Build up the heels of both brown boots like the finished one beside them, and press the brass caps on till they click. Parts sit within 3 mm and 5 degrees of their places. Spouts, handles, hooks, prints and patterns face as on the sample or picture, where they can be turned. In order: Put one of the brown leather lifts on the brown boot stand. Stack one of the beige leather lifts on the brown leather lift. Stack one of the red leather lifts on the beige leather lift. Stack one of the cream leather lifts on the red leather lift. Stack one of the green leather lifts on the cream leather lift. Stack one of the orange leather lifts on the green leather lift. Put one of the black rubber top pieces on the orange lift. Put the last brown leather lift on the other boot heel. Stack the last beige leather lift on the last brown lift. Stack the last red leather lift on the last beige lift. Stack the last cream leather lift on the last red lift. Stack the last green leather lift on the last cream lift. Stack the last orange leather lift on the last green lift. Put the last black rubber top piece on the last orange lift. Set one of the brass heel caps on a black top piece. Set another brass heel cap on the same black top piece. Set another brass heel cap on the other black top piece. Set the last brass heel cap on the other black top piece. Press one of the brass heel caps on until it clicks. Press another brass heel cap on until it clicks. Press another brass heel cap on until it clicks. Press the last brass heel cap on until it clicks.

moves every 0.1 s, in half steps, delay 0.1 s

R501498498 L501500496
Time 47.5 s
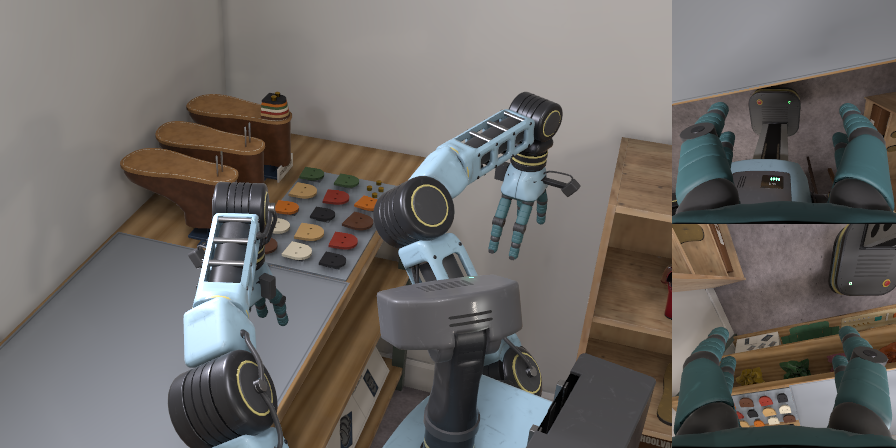C533 R582715584500600500449500414112t519434631i519566631m481566631r481434631e531673529 L471713505500600500551500586112t519566631i519434631m481434631r481566631e472674430

R501496498 L501496496
R501488498e499492502 L501490498e499492502
R501478496e500480500 L501478498e499482502
R501466496e500466500 L501466498e499468502
R501454496e500456500 L501454496e499456502
R501442496e500448500 L501444496e501448502
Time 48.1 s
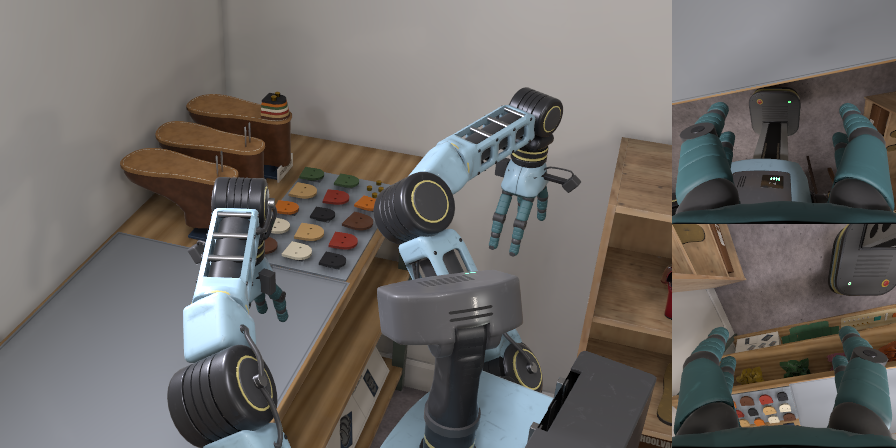C533 R582713584501600500449500414112t519434631i519566631m481566631r481434631e531671529 L471710505500600500551500586112t519566631i519434631m481434631r481566631e472671430

R501432498e502442501 L501432496e503444505
R501428498e502440501 L501428496e505442505
R501432498e502440501 L501432498e503442505
R501436496e499442502 L501438498e501442502
R501440496e499442502 L501440498e499442502
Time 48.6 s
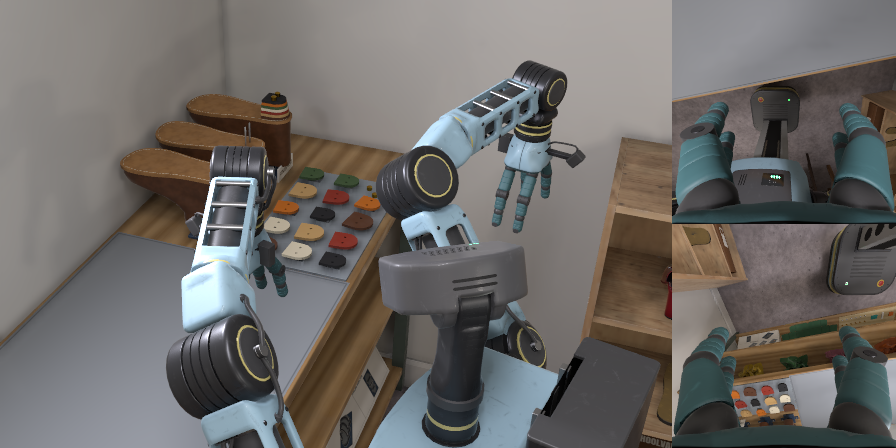C533 R582701584501600500449500414112t519434631i519566631m481566631r481434631e531660529 L471698505500600500551500586112t519566631i519434631m481434631r481566631e473661430

R501440496e499442502 L501440496e499442502
R501438498e500442500 L501438496e499442502
R501440498e500442500 L501442496e499442502
R501438496e500442500 L501440496e501442502
R501442496e500442500 L501442496e499442502
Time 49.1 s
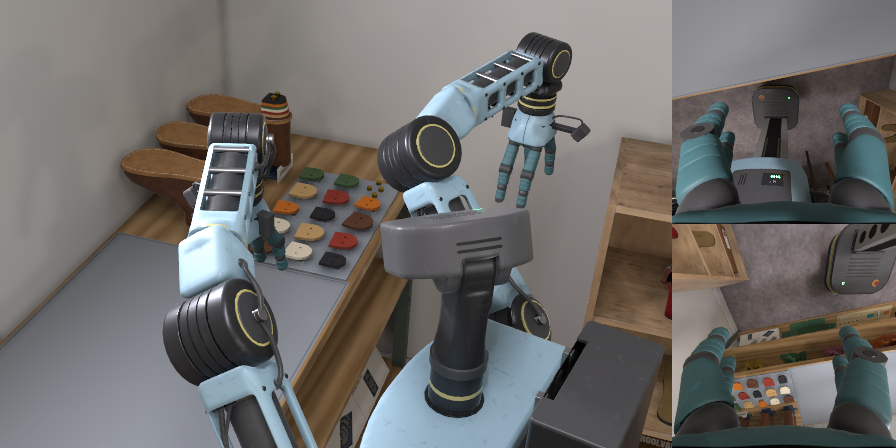C533 R582689584501600500449500414112t519434631i519566631m481566631r481434631e531648529 L471686505500600500551500586112t519566631i519434631m481434631r481566631e473649430

R501440496e500442500 L501440496e501442502
R501442496e499442502 L501442496e499444502
R501440498e499444502 L501442496e499444502
R501440498e499444502 L501440498e499444502
R501440498e499442502 L501440498e501442502
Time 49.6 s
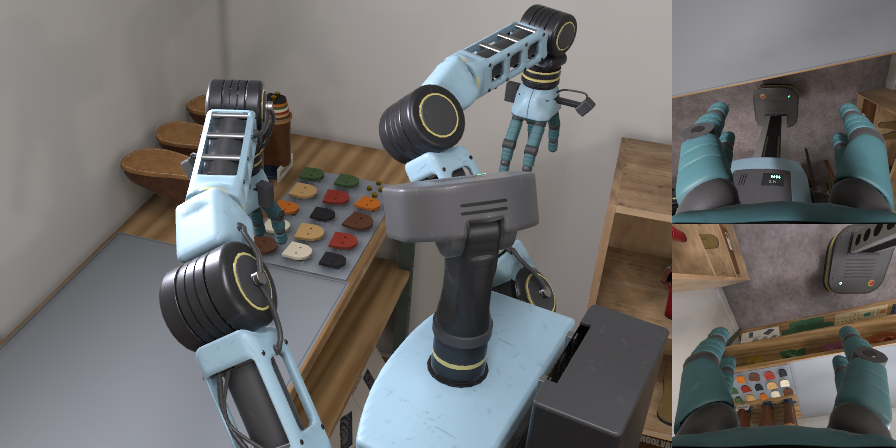C533 R582678584501600500449500414112t519434631i519566631m481566631r481434631e531637529 L471675505500600500551500586112t519566631i519434631m481434631r481566631e473638430

R501440496e499442502 L501440498e499442502
R501438496e500440500 L501440496e499442502
R501438496e500442500 L501440496e499442502
R501440496e500442500 L501442496e499442502
R501440496e499442502 L501440496e501442502
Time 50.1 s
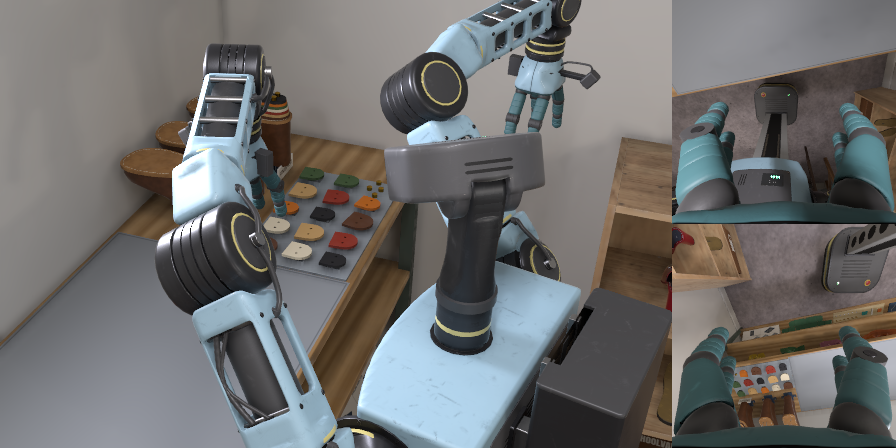C533 R582666584501600500449500414112t519434631i519566631m481566631r481434631e531626529 L471664505500600500551500586112t519566631i519434631m481434631r481566631e473626430

R501440496e499442502 L501440496e501442502
R501442496e498442501 L501442496e499442502
R501450496e498444501 L501450496e496442499
R501460496e496454501 L501462496e496452499
R499474498e498468501 L501474496e498468499
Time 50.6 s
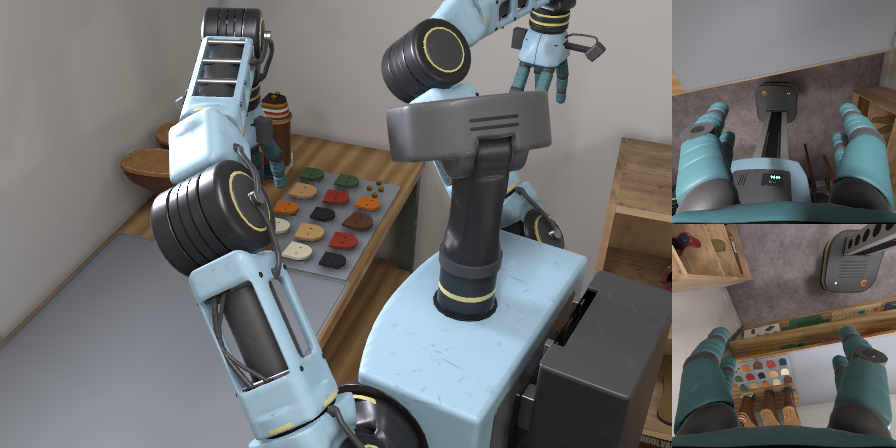C533 R582655584501600500449500414112t519434631i519566631m481566631r481434631e531614529 L471653505500600500551500586112t519566631i519434631m481434631r481566631e473615430

Re498484501
R501492498
hold
hold
hold
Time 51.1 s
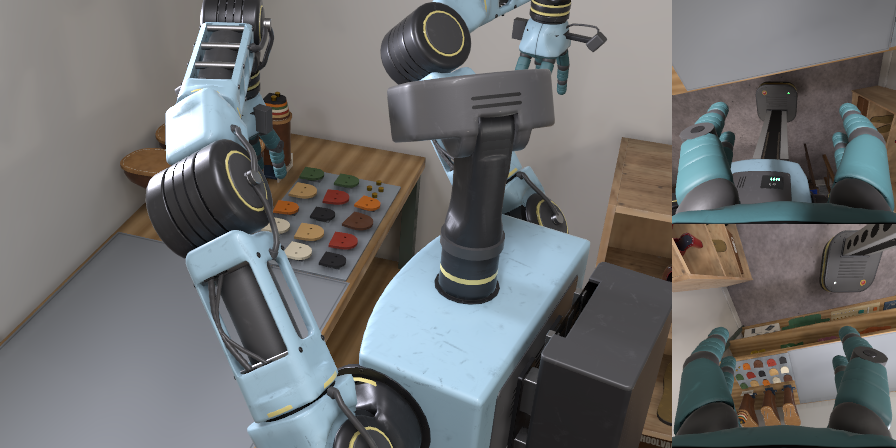C533 R582652584501600500449500414112t519434631i519566631m481566631r481434631e531610529 L471650505500600500551500586112t519566631i519434631m481434631r481566631e472610430

hold
R504498495
R505502495499504498500
R512506493498508493500e492516512
R517510490496512491500e486524521
R524512488496514486500e482532526
R531514486494518484500e479538531
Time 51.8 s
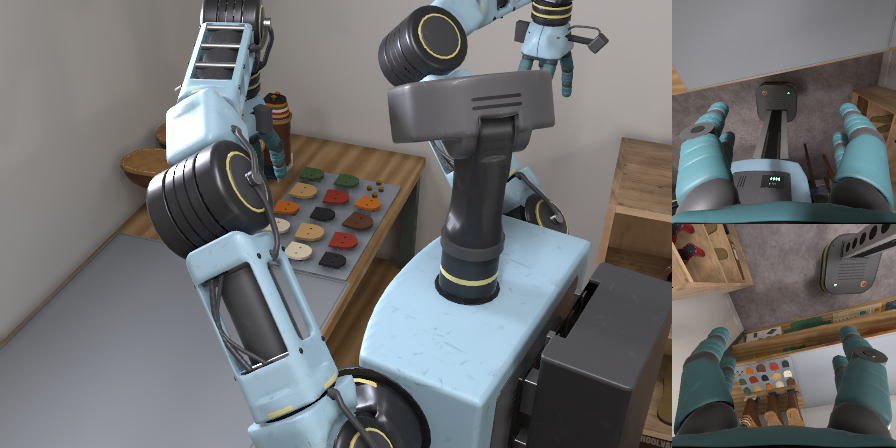C533 R584653583504600499445501416112t519434631i519566631m481566631r481434631e530612530 L471650505500600500551500586112t519566631i519434631m481434631r481566631e472610430

R538514484491522479500e477548537
R543514481492524475500e476556543
R546510476492528471500e475566545
R551506473493530465500e474576547
R553500467493534459500e476588549
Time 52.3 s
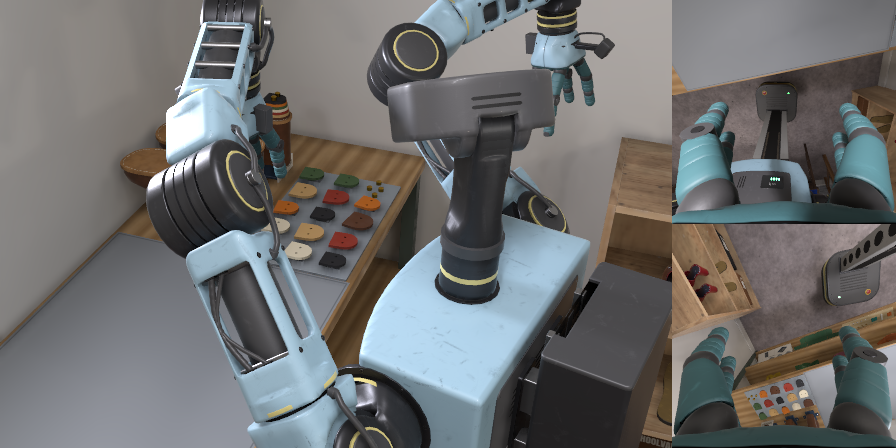C533 R592656580518598492434506425112t519434631i519566631m481566631r481434631e525620537 L471650505500600500551500586112t519566631i519434631m481434631r481566631e472610430

R556490464494536455500e481598553
R554480461497536449500e484610551
R551468458499536444500e488620549
R545454457501536436500e499630548
R535440456505536431500e507634541
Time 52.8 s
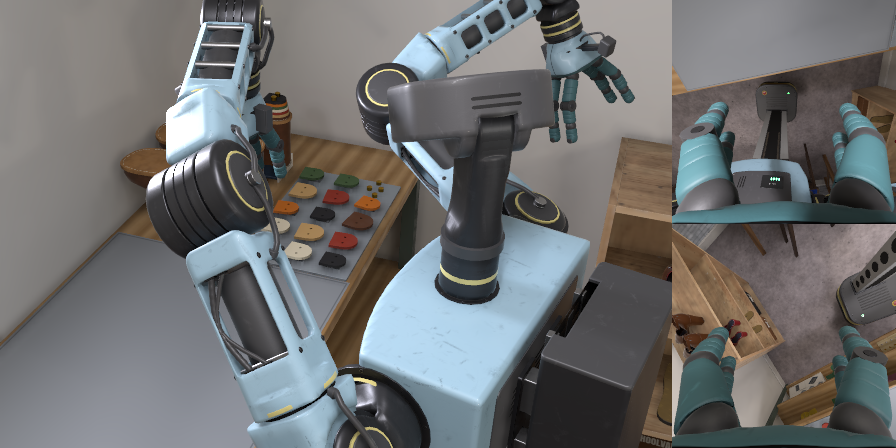C533 R603653573545588482423528442112t519434631i519566631m481566631r481434631e522639547 L471649505500600500551500586112t519566631i519434631m481434631r481566631e472610430

R520428458506532425500e518642538
R505416460510528418500e533648532
R485408465512524412500e547652526
R461402470514518406500e562652517
R436402478515512402500e575648508
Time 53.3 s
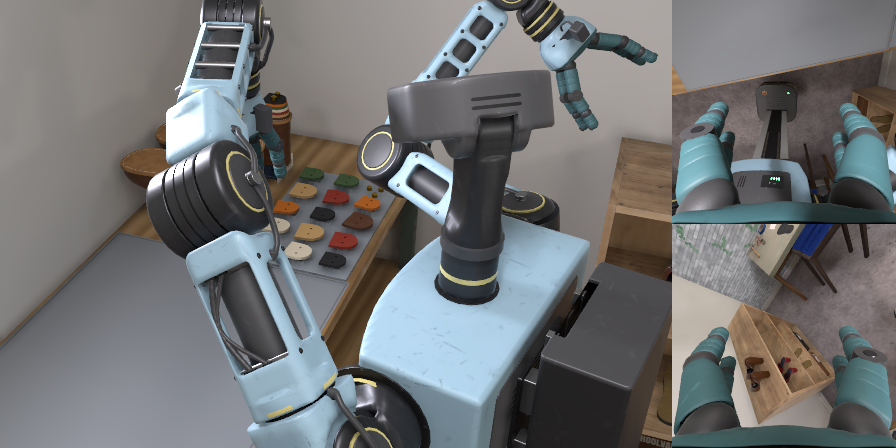C533 R606638566579555474439569460112t519434631i519566631m481566631r481434631e525666554 L471649505500600500551500586112t519566631i519434631m481434631r481566631e473610430

R408408487514504398500e589642500
R381420496513494394500e604634492
R356438503510486389500e617624483
R333462510506476388500e629610476
R315492515501468384500e639592470
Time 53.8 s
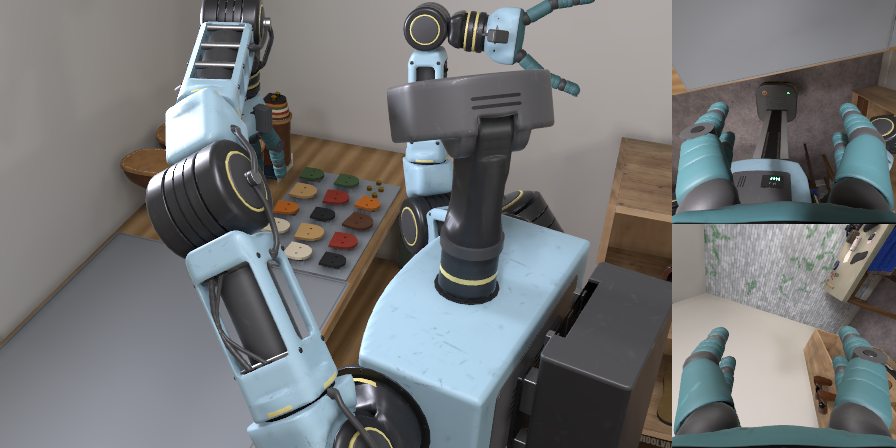C533 R586620565597493478500595469112t519434631i519566631m481566631r481434631e542693554 L471649505500600500551500586112t519566631i519434631m481434631r481566631e472610430

R293526513492464379500e649572465
R245558499475474360500e651550463
R168594453464520330500e634522473
R119632394486582320500e594498489
R125666339537618336500e550482508
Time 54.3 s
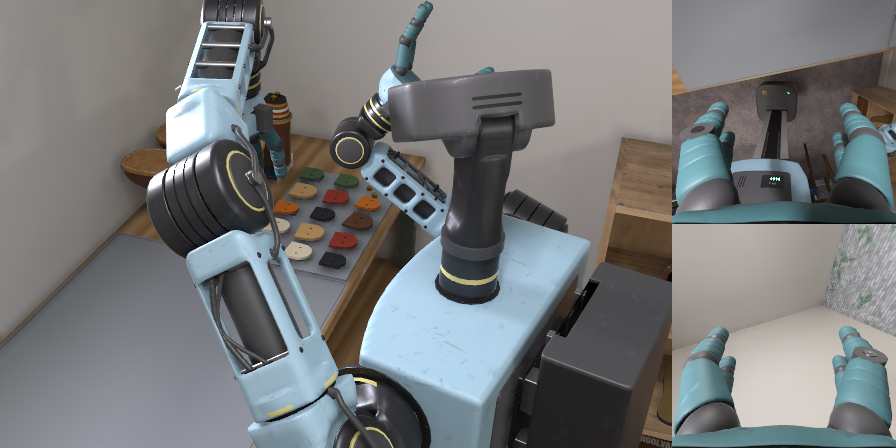C533 R536625565554416497577551462112t519434631i519566631m481566631r481434631e569707548 L471649505500600500551500586112t519566631i519434631m481434631r481566631e472610430

R186686307594606373500e514470523
R276684290630556407500e493462533
R372664290639490427500e480454540
R453634304631440426500e476450541
R507610334617418414500e475450539
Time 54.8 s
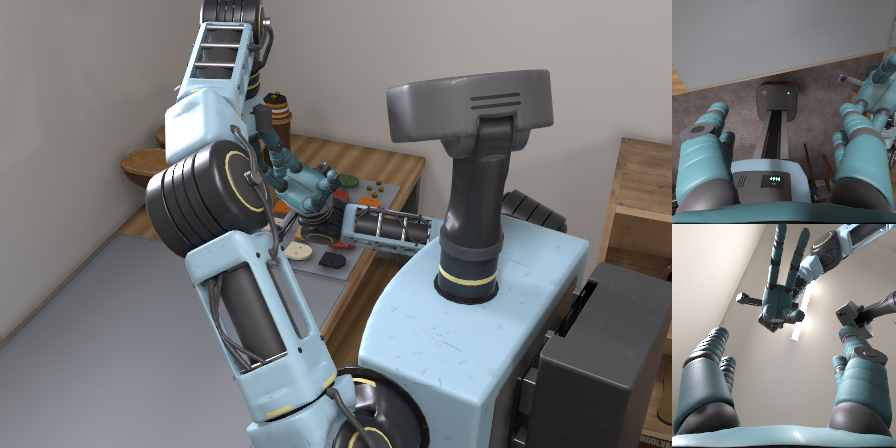C533 R484658526477428435581523446112t519434631i519566631m481566631r481434631e573703550 L471650505500600500551500586112t519566631i519434631m481434631r481566631e473610430

R537598369607418401500e476452535
R548594403602432394500e477454531
R549594435602452389500e478456527
R543594464604474388500e478458525
R536592489605494390500e480460521
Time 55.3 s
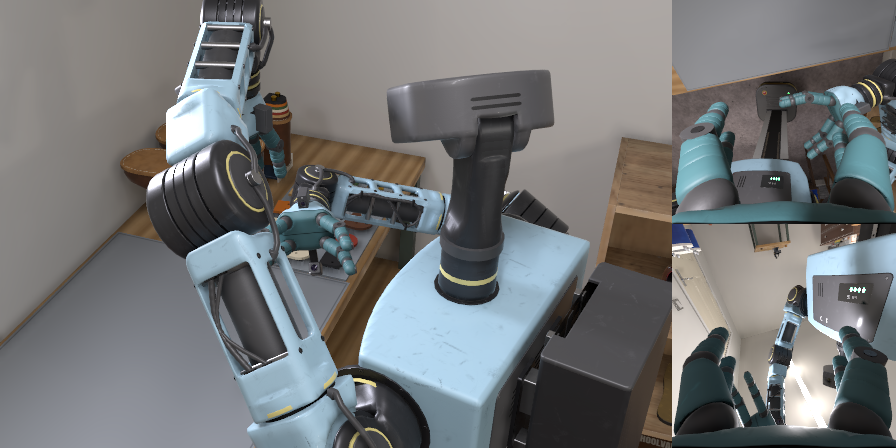C533 R491679502496497400597478497112t519434631i519566631m481566631r481434631e569695556 L471649505500600500551500586112t519566631i519434631m481434631r481566631e473610430

R527588514604514396500e480462519
R519580534601532406500e483466516
R511570549598548415500e486468515
R506558562594560424500e487466515
R501546571589570435500e490466514
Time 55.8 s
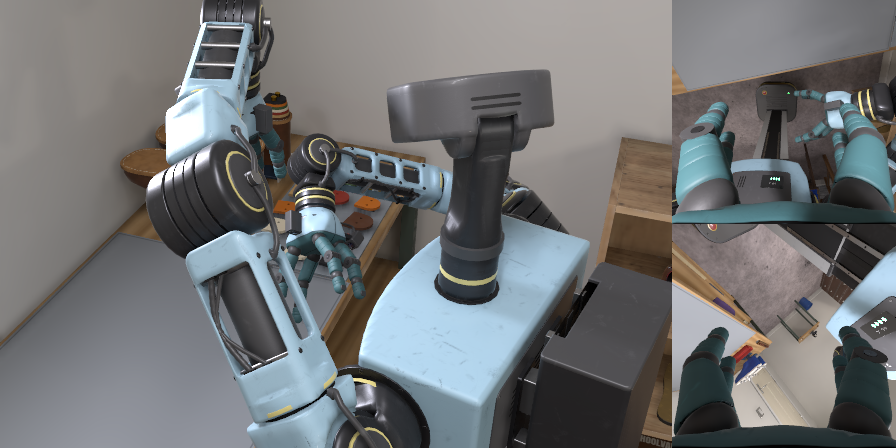C533 R496697507505560420562435455112t519434631i519566631m481566631r481434631e566688560 L471649505500600500551500586112t519566631i519434631m481434631r481566631e473610430

R497534576583576448500e492468512
R497522578576580459500e493474509
R495512578569582469500
R496502576562580478500
R495494571556578485500
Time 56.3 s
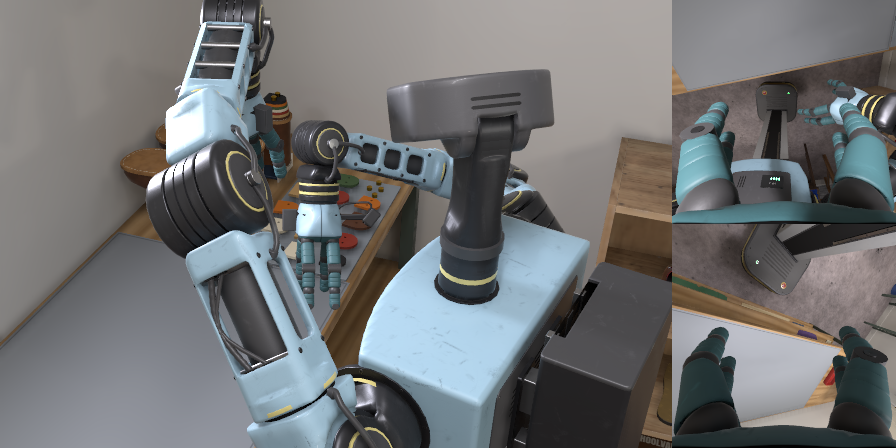C533 R496704523499592460506460408112t519434631i519566631m481566631r481434631e565682562 L471649505500600500551500586112t519566631i519434631m481434631r481566631e473610430

R494488565550572491500
R496486559542568497500
R496484551537560502500
R498484543532552503500
R498482537526544505500
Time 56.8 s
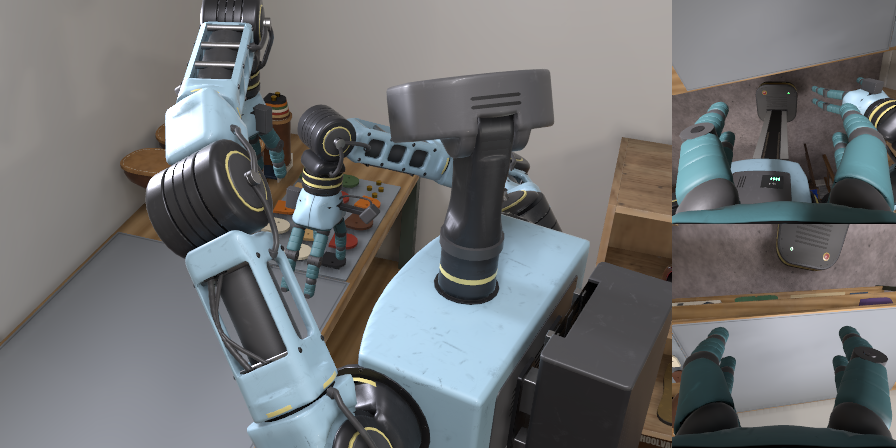C533 R495703536493599492461490408112t519434631i519566631m481566631r481434631e565677563 L471649505500600500551500586112t519566631i519434631m481434631r481566631e473610430

R500484529522536504500
R500486521515526504500
R501492513510518503500
R501496504506510502500
R500498500
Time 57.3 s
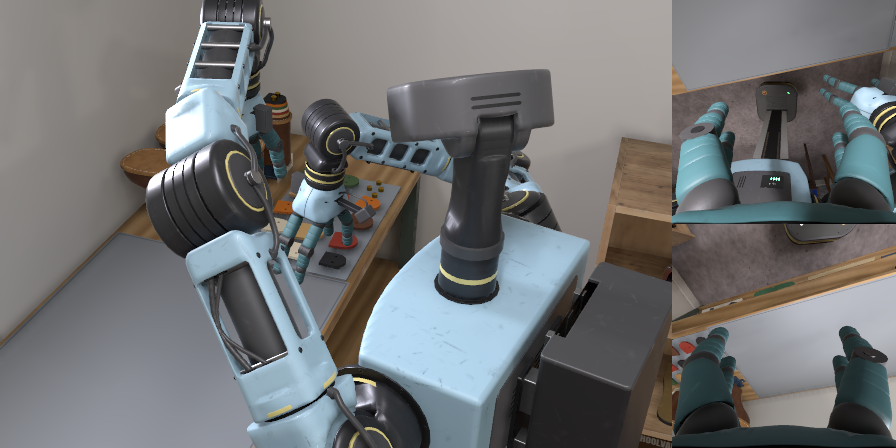C533 R494700542490599506443499418112t519434631i519566631m481566631r481434631e565676564 L471649505500600500551500586112t519566631i519434631m481434631r481566631e473610430

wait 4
R501498496
R502496494
hold
hold
hold
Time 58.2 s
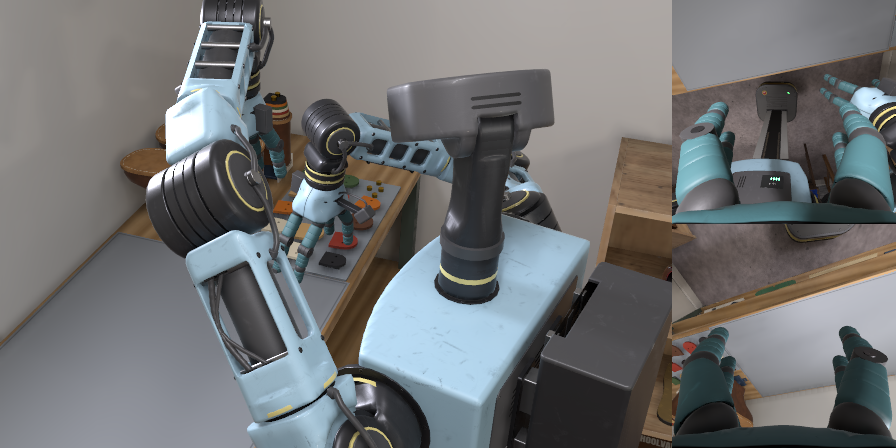C533 R494700542490599507442500419112t519434631i519566631m481566631r481434631e565675564 L471649505500600500551500586112t519566631i519434631m481434631r481566631e473610430

hold
B501497501
B502492502
B503486504
B504480506
B505473508
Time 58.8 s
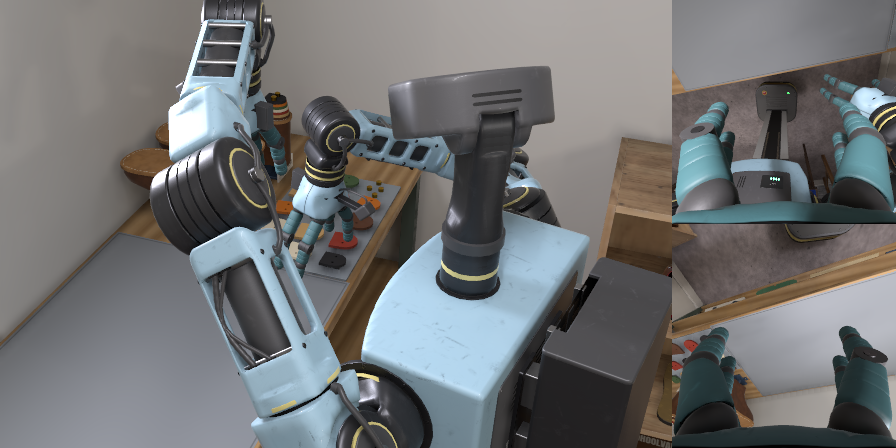C533 R494700545490599507442500418112t519434631i519566631m481566631r481434631e565675567 L471649508500600500550500586112t519566631i519434631m481434631r481566631e474610432

B506467509
B507462510
R502500499 B509458512
B510453514
B511449515
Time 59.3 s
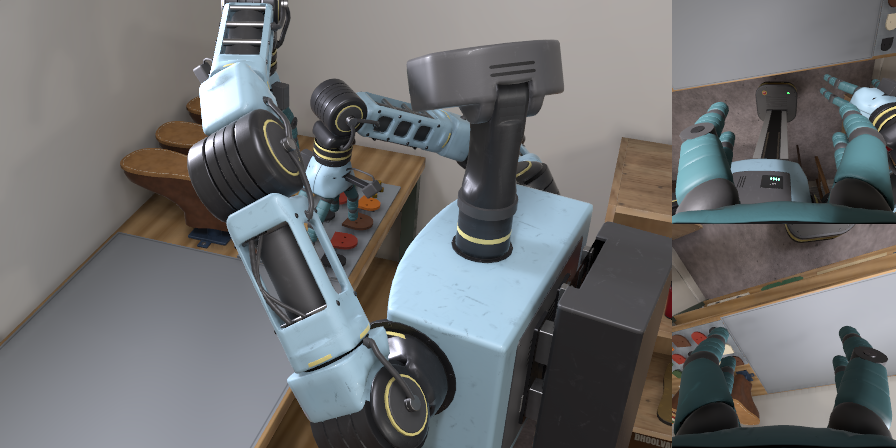C533 R497700561490599507446500416112t519434631i519566631m481566631r481434631e566675584 L475649523500600500547500588112t519566631i519434631m481434631r481566631e480610447

B511445516
B512442516
B513439517
B513437518
B513436519
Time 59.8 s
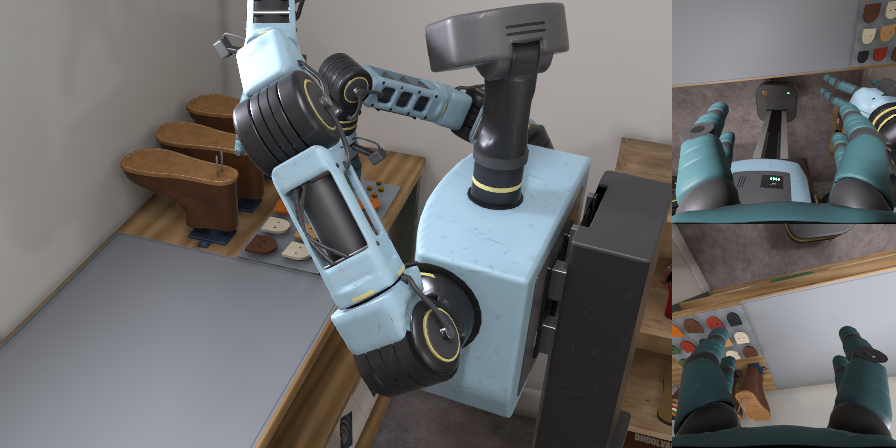C533 R499700587490599506451500413112t519434631i519566631m481566631r481434631e567675614 L480649548500600500542500591112t519566631i519434631m481434631r481566631e488610471

B514435518
B514435518
B514436518
B513437518
B513438518
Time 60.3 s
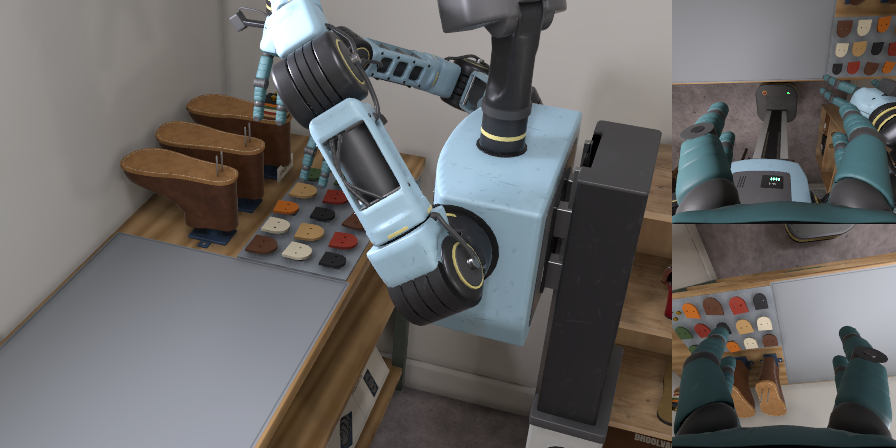C533 R500700617489599505457500410112t519434631i519566631m481566631r481434631e565676647 L483650577500600500536500593112t519566631i519434631m481434631r481566631e497610500

B512441517
B512444516
B511447515
B510451514
B509456513
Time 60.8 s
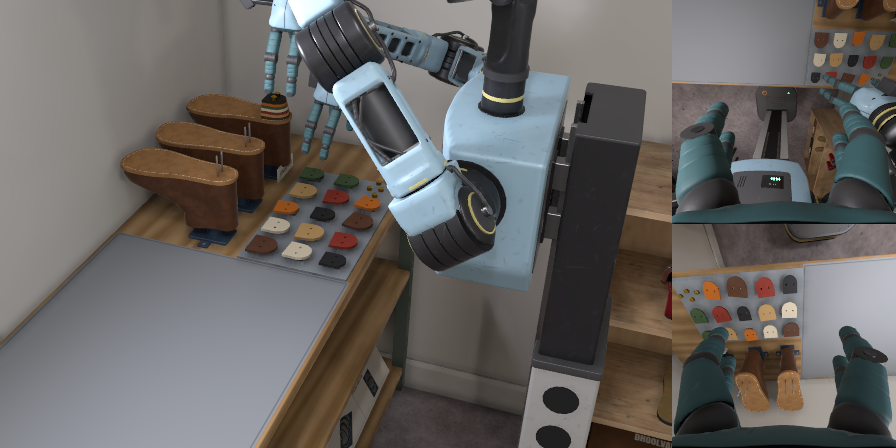C533 R499700643489599504462500407112t519434631i519566631m481566631r481434631e562676678 L484649602500600500530500595112t519566631i519434631m481434631r481566631e503610526

B508461511
B507466510
B506471508
B505477507
B503483505
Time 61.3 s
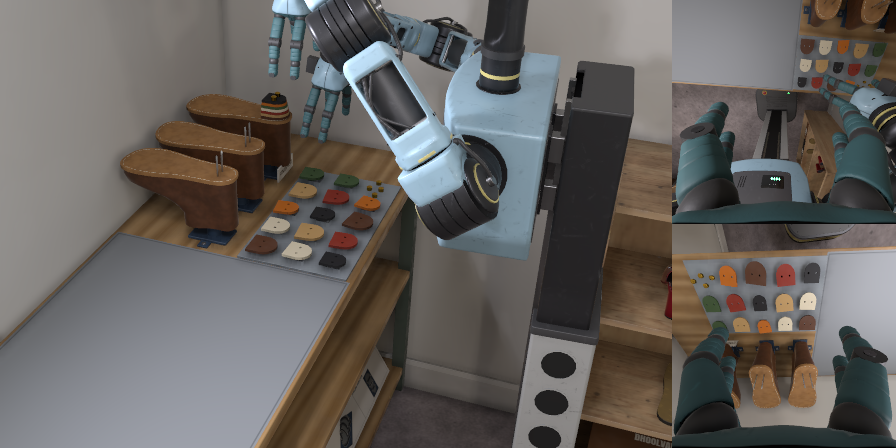C533 R497700659489599504466500406112t519434631i519566631m481566631r481434631e559676697 L484649617500600500526500596112t519566631i519434631m481434631r481566631e506610543

B502490503
hold
hold
hold
hold
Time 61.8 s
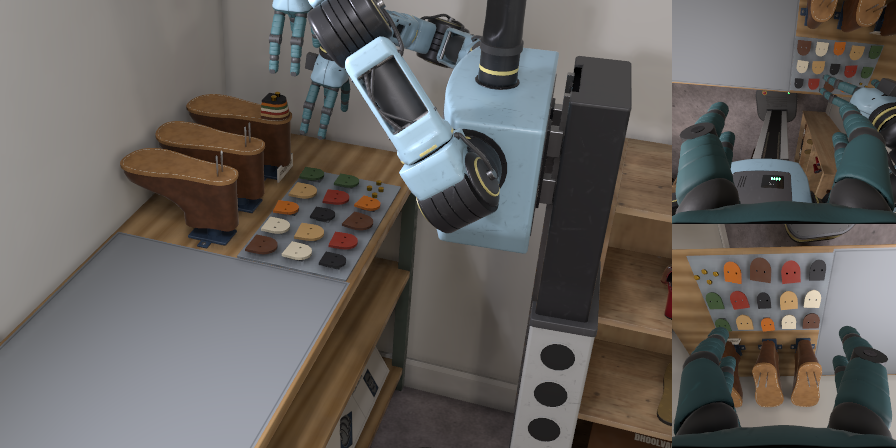C533 R497700661489599504466500406112t519434631i519566631m481566631r481434631e558676702 L484649620500600500526500597112t519566631i519434631m481434631r481566631e506610548

hold
hold
hold
hold
hold
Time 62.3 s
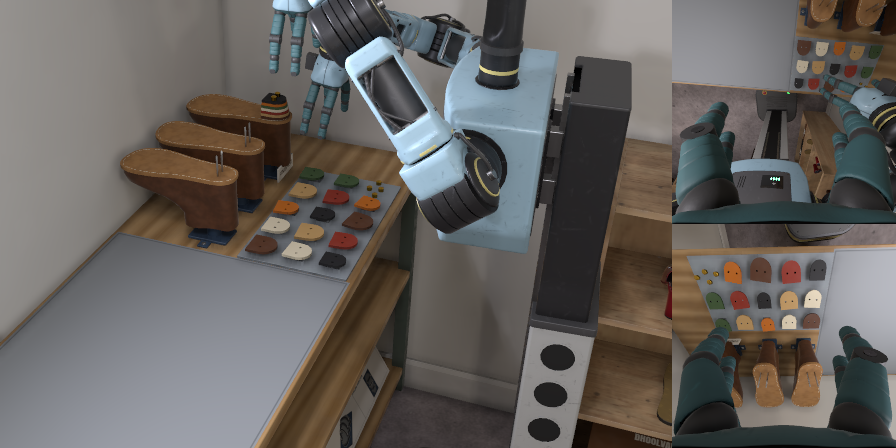C533 R497700662489599504466500406112t519434631i519566631m481566631r481434631e558675702 L484650620500600500526500597112t519566631i519434631m481434631r481566631e506610548

E503509
E512532
E522561
E530581
E529580
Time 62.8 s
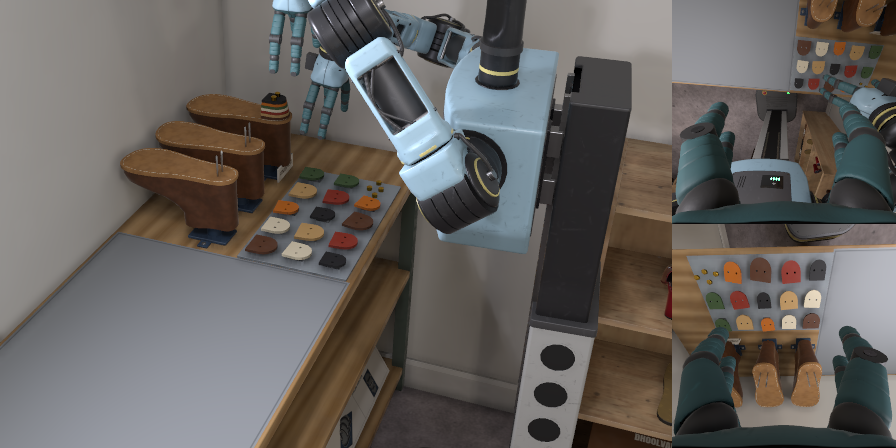C533 R497700662489599504466500406112t519434631i519566631m481566631r481434631e558675702 L484649620500600500526500597112t519566631i519434631m481434631r481566631e506610548

E521557
hold
hold
hold
hold
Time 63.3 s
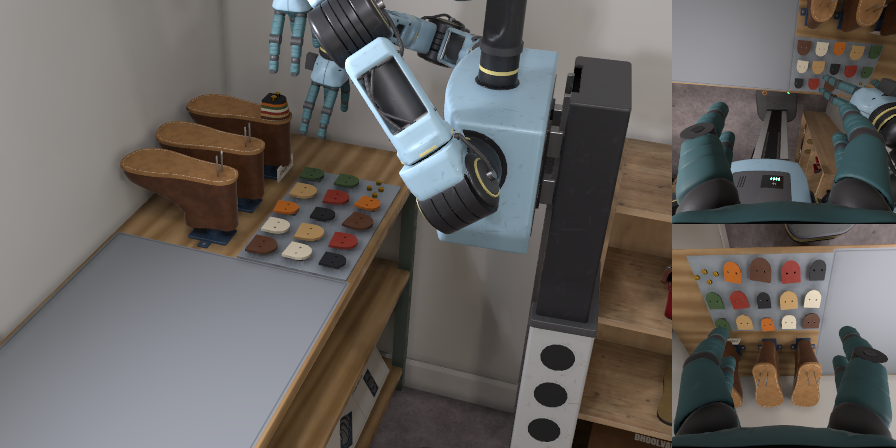C533 R497700662489599504466500406112t519434631i519566631m481566631r481434631e558675702 L484649620500600500526500597112t519566631i519434631m481434631r481566631e506610548

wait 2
R492514494t500504500i500495500m500495500r500505500e496500499 L500500487
R481534489500500497500t500512500i500488500m500488500r500512500e485498496 L498500477
R460560482498500496500t500512500r500512500 L490498458
R447582477498500496500t500511500i500489500m500489500r500511500 L486498439
R435598472498500496500t500511500i500489500m500489500r500511500 L480498418
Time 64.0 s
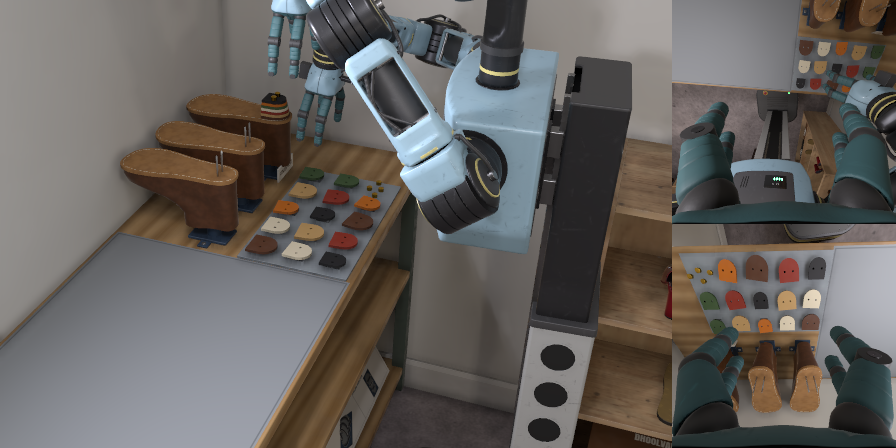C533 R493706660490599504466500406093t519446631i519555631m481555631r481445632e557676702 L483649617500600500526500597112t519566631i519434631m481434631r481566631e506610545

R432608469499500494500t500511500i500489500m500489500r500511500 L477500403
R430612468498500493500t500501500i500499500m500499500r500501500 L474500390
R429614470t500504500i500493500m500493500r500507500 L472498383e492492397
R429614470498500496500i500496500m500496500r500504500 L472498378e498496397
R429614470498498496500i500497499m500497499r500503499 L472498378
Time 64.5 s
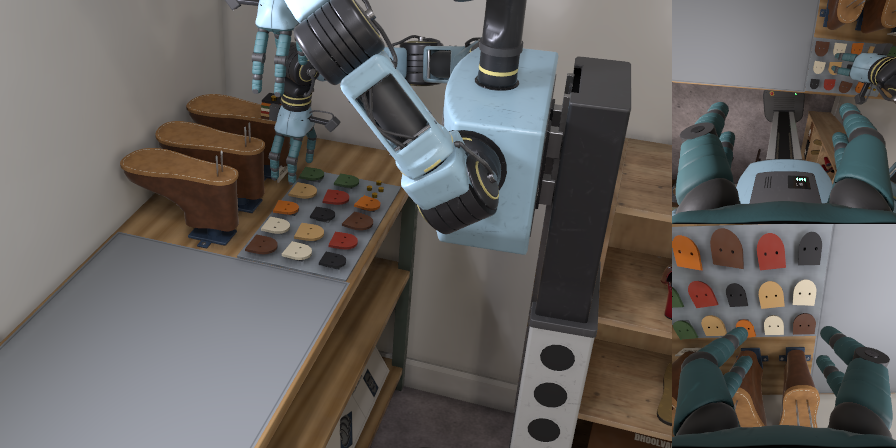C533 R480727655495600502466500406073t519456631i519545632m481545632r481456632e547684695 L478649598500600501525499597112t519566631i519434631m481434631r481566631e503607528

R433616468498498496500t500501500i500499500m500499500r500501500 L472498380
R439616467498498496500t500505500i500493500m500493500r500508500 L474500385
R450610469498500496500t500502500i500497500m500497500r500503500 L475500396
R462596474t500505499i500492499m500491499r500508499 L480500411
R478574479498500499500t500498500i500502500m500502500r500497500e480532458 L485498430e506510453
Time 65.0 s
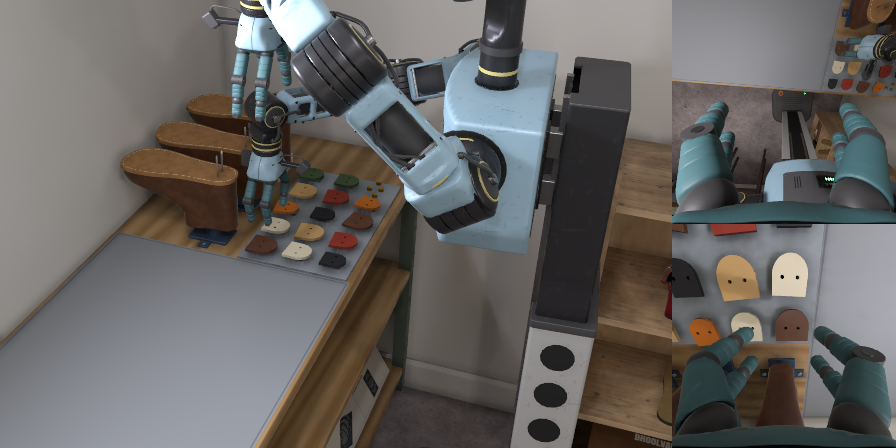C533 R467749649500600500467500406062t519461631i519539631m481539631r481462631e537692685 L472650576500600501526499597112t519566631i519434631m481434631r481566631e503609508

R489552485t500497500r500496500 L491498451
R496530492500500500500
hold
L501500496
hold
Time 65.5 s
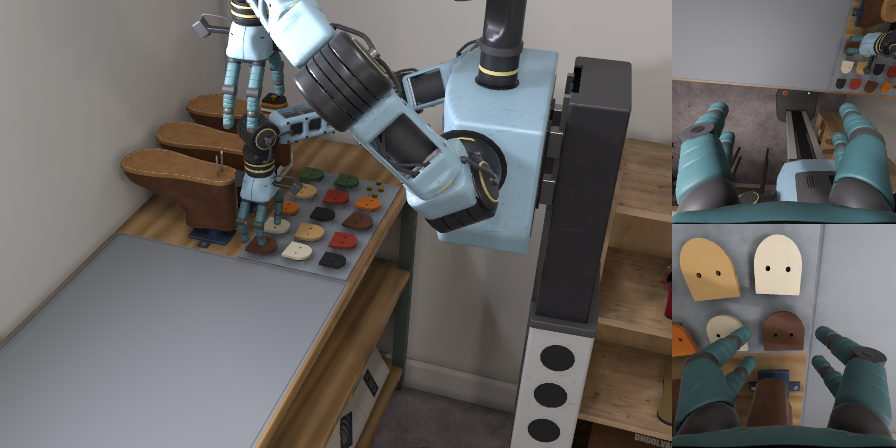C533 R465757647500600500467500406066t519459631i519541631m481541631r481459631e534697679 L471649568500600500526500597112t519566631i519434631m481434631r481566631e504610501

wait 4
L503498500
R502498501 L504498498
hold
L504498498
hold
hold
R502514501
R502528501
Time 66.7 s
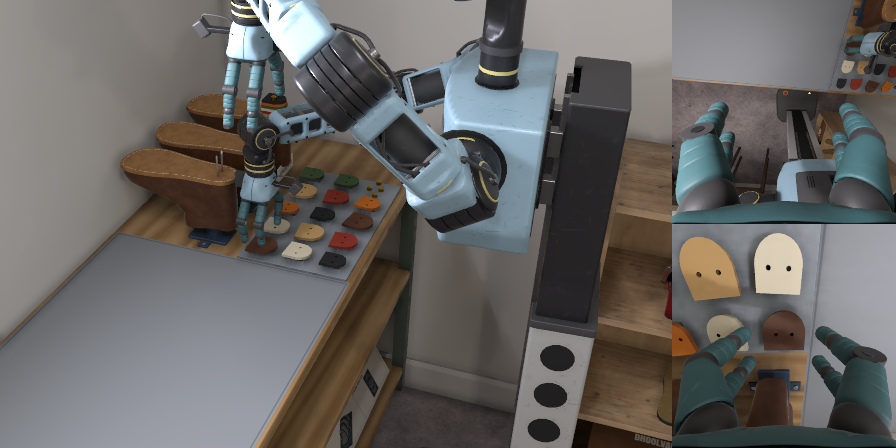C533 R465757647500600500467500406066t519459631i519541631m481541631r481459631e534697679 L471649568500600500526500597112t519566631i519434631m481434631r481566631e504610501

R502540501
R502542501
R501538498
R501530498
hold
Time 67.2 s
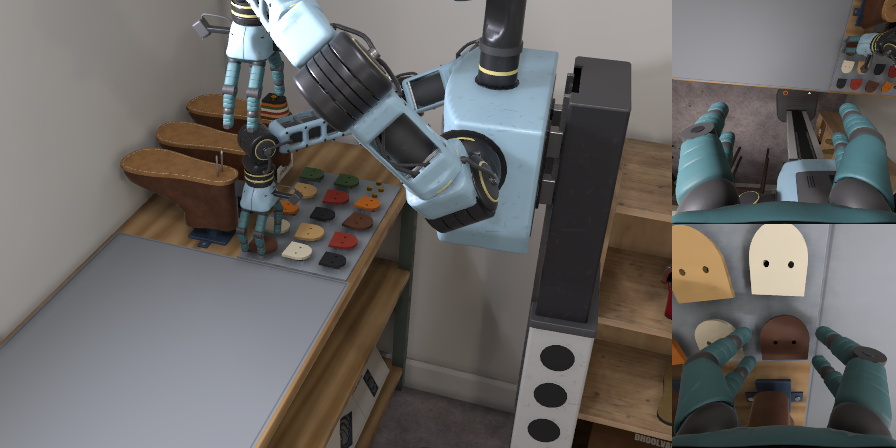C533 R465764648500600500467500406066t519459631i519541631m481541631r481459631e534699678 L471649568500600500526500597112t519566631i519434631m481434631r481566631e504610501

R502508501
hold
hold
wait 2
Rt500505500i500496500m500496500r500505500
R501496498
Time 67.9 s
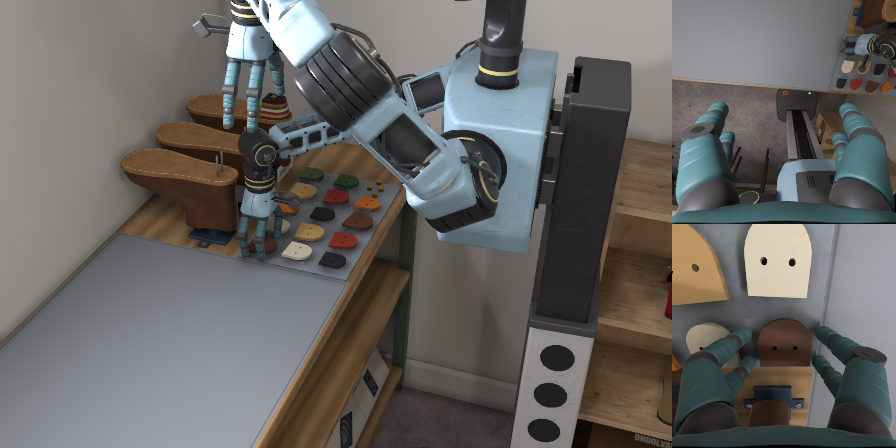C533 R465766648500600500467500406066t519459631i519541631m481541631r481459631e534699677 L471649568500600500526500597112t519566631i519434631m481434631r481566631e504610501

Rt500505500i500496500m500496500r500505500
Rt500505500i500495500m500495500r500505500
Rt500505500i500495500m500495500r500505500
R503494500t500505500i500495500m500500499r500500499
R503478500t500505500i500495500
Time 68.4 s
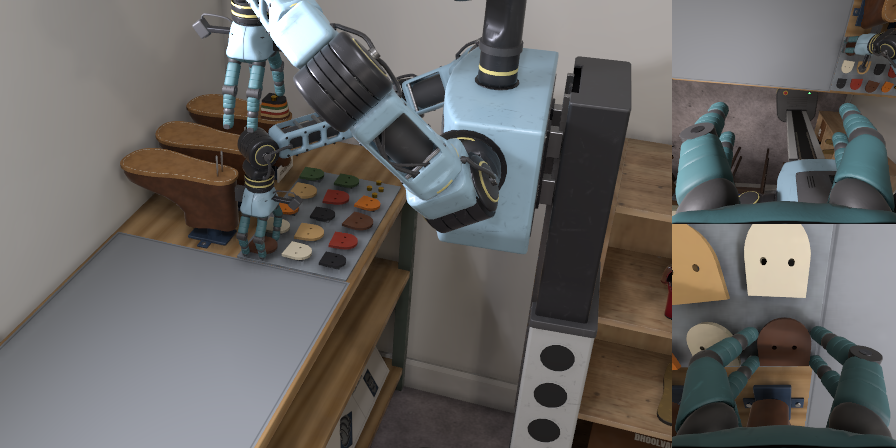C533 R465766648500600500467500406053t519466631i519535631m481537632r481464631e534699677 L471649568500600500526500597112t519566631i519434631m481434631r481566631e504610501

R502458501t500502499i500496499m500496499r500504499
R500430503t500505499i500491498m500489499r500510499
R501406506t500508498i500486497m500484498r500515498
R497386510t500509498
R496372515
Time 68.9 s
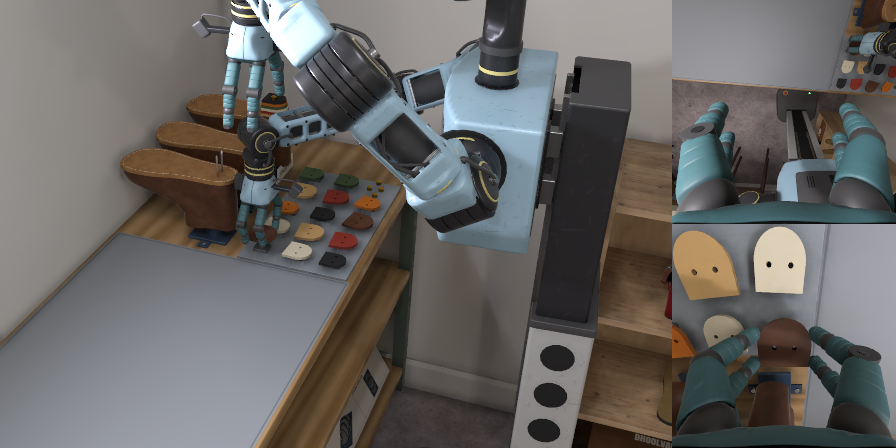C533 R465757648500600500467500406049t519468631i519533631m481535631r481465631e534697679 L471649568500600500526500597112t519566631i519434631m481434631r481566631e504610501

R496368515t500508499
R494366516i500487498
R490366518
R483370520e472440505
R475386521e467434502
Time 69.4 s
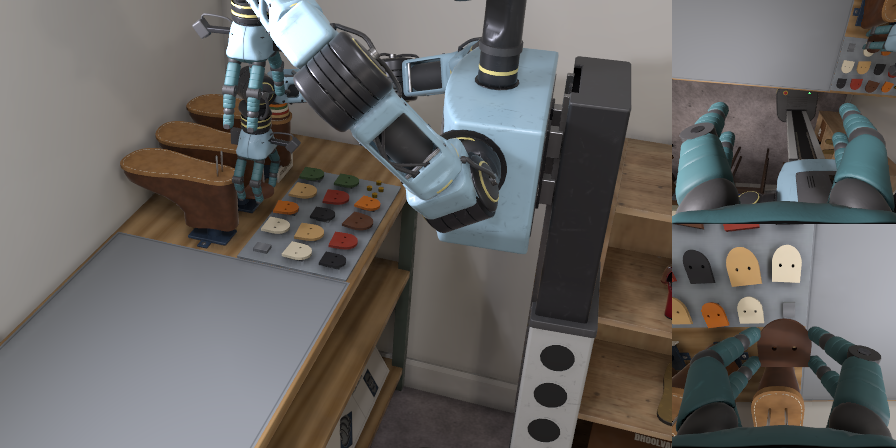C533 R463733651500600500467500406048t519469631i519532631m481535631r481465631e532688683 L471649568500600500526500597112t519566631i519434631m481434631r481566631e504610501

R469408521e468442494
R469434518e472454490
R474458515
hold
R493490505
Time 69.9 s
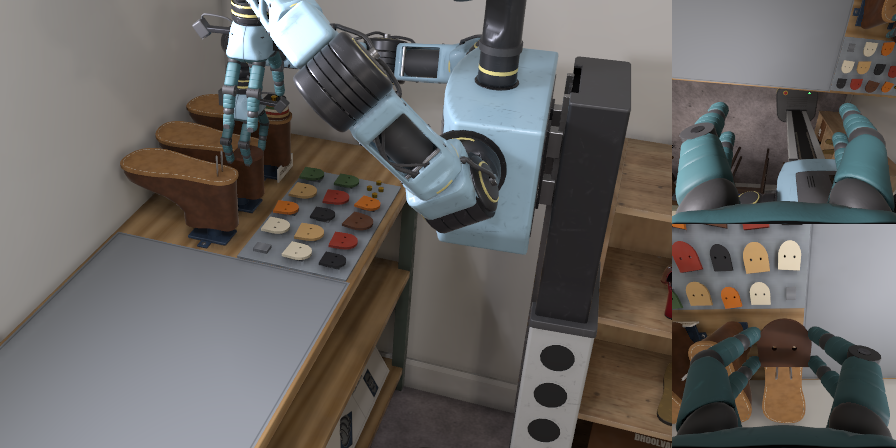C533 R457715655500600500467500406048t519469631i519532631m481535631r481465631e527678683 L471649568500600500526500597112t519566631i519434631m481434631r481566631e504610501

R499496502
hold
hold
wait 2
R482500506500498500500
R460500514
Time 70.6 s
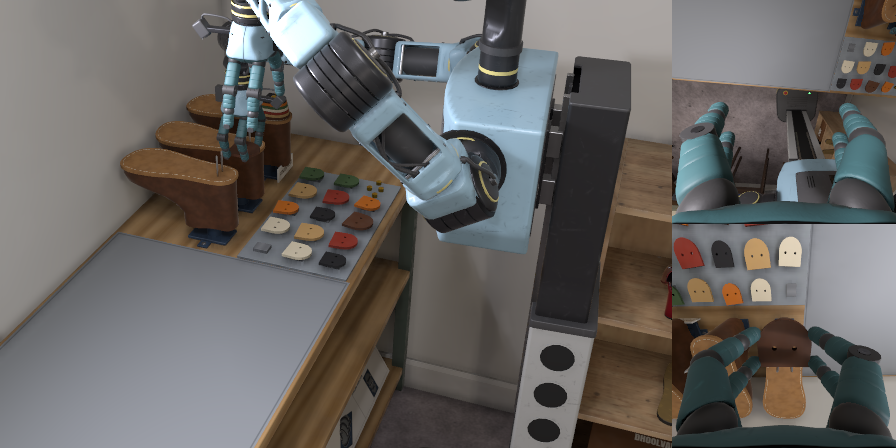C533 R456714656500600500467500406048t519469631i519532631m481535631r481465631e526677682 L471649568500600500526500597112t519566631i519434631m481434631r481566631e504610501

R438500521500496500500
R428502524
R439510520
R459518515
R480522509500498503500
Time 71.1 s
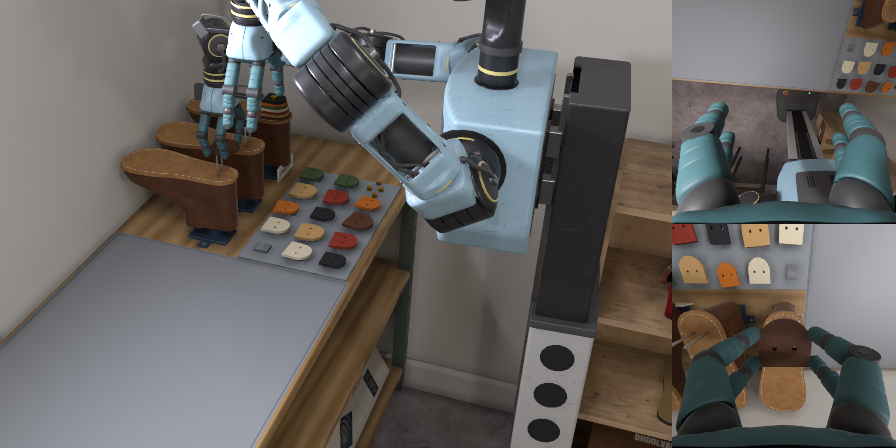C533 R445716660501600500469500405048t519469631i519532631m481535631r481465631e519673675 L470649568500600500526500597112t519566631i519434631m481434631r481566631e504610501

R492524504
R499528502
R500536500
R503546500
R503554500
